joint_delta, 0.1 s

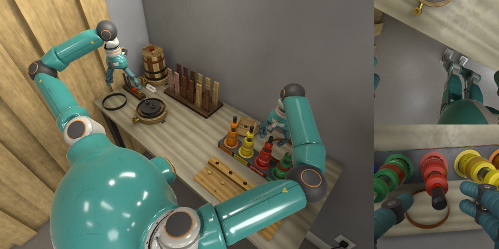R joints 98 53 -66 71 96 -97 -49, 573 -201 1038, 0 6 -100, 0 100 6, 52, tips 0 -35 145, 12 34 147, -12 34 147. L joints 123 111 -79 116 -60 110 -29, 306 399 1173, 0 0 -100, 42 -91 0, 126, tips 0 75 145, 12 -74 147, -12 -74 147. Torso joints 468. Base. Camera -46 -370 1726, 47 51 -72, 70 -72 -5

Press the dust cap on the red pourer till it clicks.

R498499499502497502501502t500499500i500501500m500501500 B500500500
